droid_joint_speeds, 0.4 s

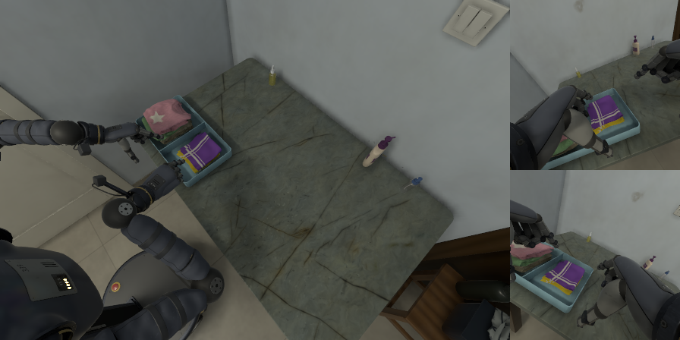R joints 50 12 -55 127 8 -103 71, 487 31 203, 31 29 -91, 95 -4 31, 72, tips 15 -12 123, 15 105 124, 6 44 74, -10 40 66, -21 39 60. L joints 66 68 -63 129 54 -53 64, 508 171 202, 18 -37 -91, -96 14 -24, 72, tips 15 12 123, 15 -105 124, 6 -44 74, -10 -40 66, -21 -39 60. Torso joints 602. Base. Camera 426 -390 876, 33 29 -90, 63 -77 -2

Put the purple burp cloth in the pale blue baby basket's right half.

[-0.01, 0.01, 0.00, -0.03, 0.01, 0.03, -0.01, 0.25, 0.000, 0.000, 0.000, 0.000, 0.000, 0.000, 0.000, 0.000, 0.000, 0.000, 0.000, 0.000, 0.000, 0.000, 0.000, 0.00, -0.02, -0.01, -0.04, 0.01, 0.01, -0.02, 0.26, 0.000, 0.000, 0.000, 0.000, 0.000, 0.000, 0.000, 0.000, 0.000, 0.000, 0.000, 0.000, 0.000, 0.000, 0.000, 0.000, -0.181, -0.001, 0.025]
